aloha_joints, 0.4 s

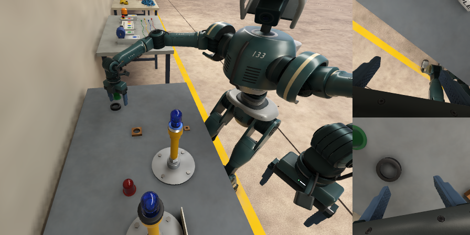R joints 83 51 -94 66 -90 80 -18, 546 -400 81, -1 -1 -100, -55 84 0, 81. L joints -26 116 23 100 112 -81 19, 415 424 245, 0 0 -100, 0 -100 0, 110. Torso joints 358. Base. Camera 770 424 684, -45 -60 -66, -82 57 4
[-0.452, 2.020, 0.397, 1.751, 1.953, -1.412, 0.337, 1.00, 1.445, 0.889, -1.645, 1.155, -1.580, 1.394, -0.310, 0.74, 0.358, 0.000, 0.000, 0.000]

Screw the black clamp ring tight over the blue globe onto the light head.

[-0.452, 2.020, 0.397, 1.751, 1.953, -1.412, 0.337, 1.00, 1.361, 0.876, -1.635, 0.940, -1.554, 1.320, -0.616, 0.74, 0.358, 0.000, 0.000, 0.000]
